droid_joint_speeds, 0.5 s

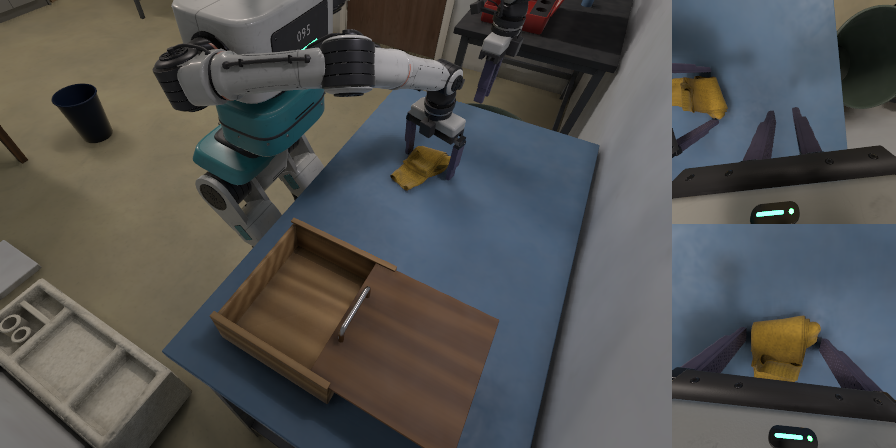R joints 105 -14 -120 70 -63 58 0, 441 139 18, 3 11 -99, 96 -28 0, 128. L joints 117 53 -116 91 -74 86 -152, 492 326 137, 0 0 -100, 10 100 0, 30. Torso joints 283. Base. Camera 615 -651 705, -32 54 -78, 86 51 1

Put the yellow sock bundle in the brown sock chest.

[-0.02, 0.00, 0.01, -0.01, -0.02, 0.01, 0.00, 0.31, 0.00, 0.00, 0.00, 0.00, 0.00, 0.00, 0.00, 0.77, 0.001, 0.000, 0.000, 0.000]
